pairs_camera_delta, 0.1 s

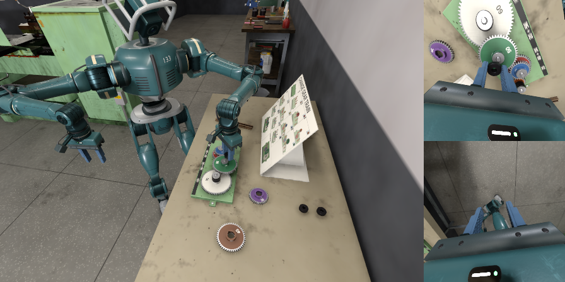R -452 70 814, 3 75 66, -100 -3 9, 50. L 63 53 822, 4 75 66, -49 -56 67, 28. Base. Camera 687, -3 -75 -66

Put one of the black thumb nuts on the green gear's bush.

R: position x=+0 y=+0 z=+0 | L: position x=-12 y=+2 z=+3 rotation rx=+0.1 ry=-0.2 rz=+0.1 grip=-28 | base forward=+0 left=+0 turn_left=+0.0
